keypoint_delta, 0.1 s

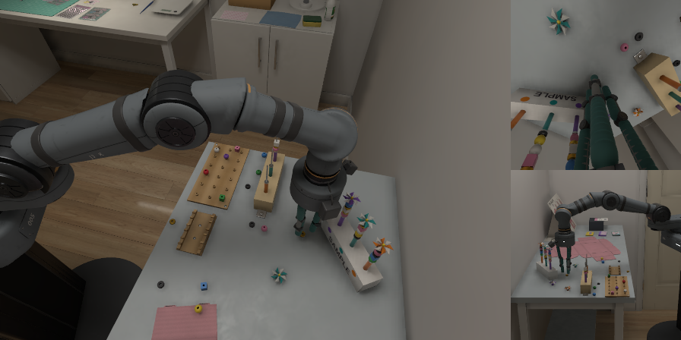R 124 611 343, -1 100 1, -97 -1 25, 26. Base. Camera 647, 1 77 64, 100 -1 0

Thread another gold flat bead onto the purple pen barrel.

R500509496500500500500500499 B500500500
